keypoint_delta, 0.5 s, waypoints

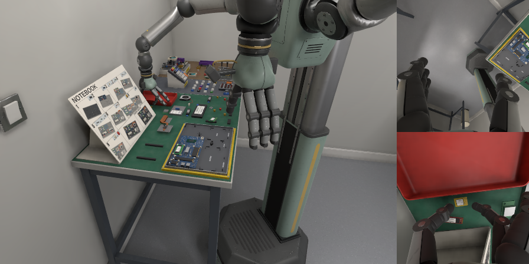R -270 586 1282, 1 100 3, 97 0 -25, 34, tips 0 -27 145, 23 102 129, 0 25 146, -23 100 131. L 102 261 471, 0 100 0, -34 0 94, 126, tips 0 76 145, 23 -74 147, 0 -74 147, -23 -74 147. Base. Camera 620, 0 52 85, 100 0 0

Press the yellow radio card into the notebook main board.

R498516499495501501504501499t500499500i500500500m500501500r500503498 L500500499501500502499501501 B500500500
